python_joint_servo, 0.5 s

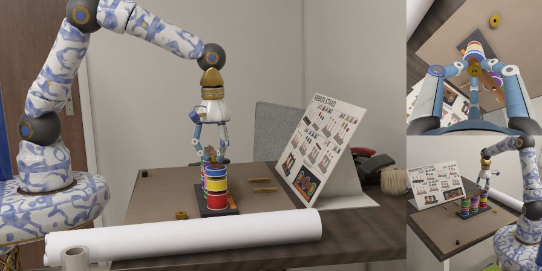R joints 44 27 23 94 -12 62 -115, 479 -221 164, -1 -1 -100, -12 99 -1, 28, tips 0 -21 147, 19 11 147, -20 11 147. Torso joints 528. Base. Camera 68 -1286 449, 33 92 -20, 94 -35 -5
arm.servo_j([0.770, 0.465, 0.393, 1.647, -0.215, 1.078, -2.005])
arm.gripper.move(0.028)
arm.move_thumb(0.000, -0.021, 0.147)
arm.move_index(0.019, 0.011, 0.147)
arm.move_middle(-0.020, 0.011, 0.147)
torso.move(0.528)
base.move(0.000, 0.000, 0.000)

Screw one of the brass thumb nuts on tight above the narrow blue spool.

arm.servo_j([0.737, 0.457, 0.350, 1.651, -0.196, 1.071, -1.832])
arm.gripper.move(0.011)
arm.move_thumb(0.000, -0.016, 0.145)
arm.move_index(0.013, 0.007, 0.144)
arm.move_middle(-0.013, 0.008, 0.144)
